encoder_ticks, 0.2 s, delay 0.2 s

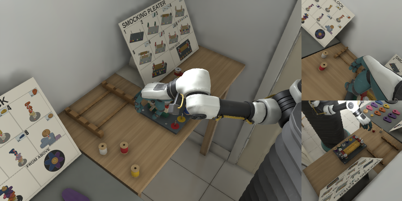R joints 2 6 106 -21 -68 37, 464 -333 126, 16 -10 -98, 81 -55 18, 40, tips 15 20 124, 24 74 126, 6 74 126, -10 40 66, -21 39 60. Torso joints 408. Base. Camera 559 261 789, -12 -69 -71, -99 14 3
2067,2118,3254,1807,1276,2472,40,15,20,124,24,74,126,6,74,126,-10,40,66,-21,39,60,408,0,0,2048

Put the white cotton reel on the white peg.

2200,2058,3052,1757,1353,2460,40,15,19,124,24,74,126,6,74,125,-10,40,65,-21,39,59,408,0,0,2048
